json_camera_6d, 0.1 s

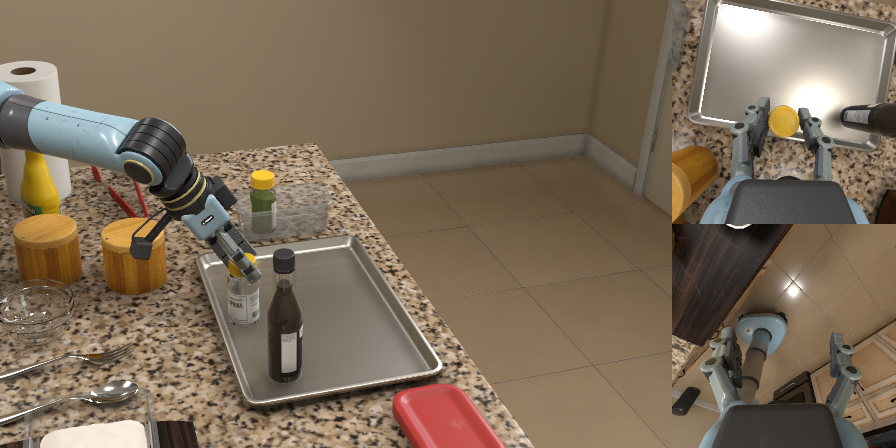R -452 263 734, -2 88 47, -47 41 -79, 104. L -124 60 1328, 46 66 60, 42 43 -80, 37. Camera 774, 2 -88 -47
{"right": {"position": [-0.452, 0.263, 0.734], "rotation": [0.885, 0.238, -0.402, -0.466, 0.407, -0.786], "gripper": 0.104}, "left": {"position": [-0.124, 0.060, 1.328], "rotation": [0.780, -0.621, 0.077, 0.421, 0.430, -0.798], "gripper": 0.037}}

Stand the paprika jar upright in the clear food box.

{"right": {"position": [-0.452, 0.263, 0.734], "rotation": [0.885, 0.237, -0.402, -0.466, 0.407, -0.786], "gripper": 0.104}, "left": {"position": [-0.124, 0.061, 1.329], "rotation": [0.779, -0.622, 0.077, 0.421, 0.429, -0.799], "gripper": 0.027}}
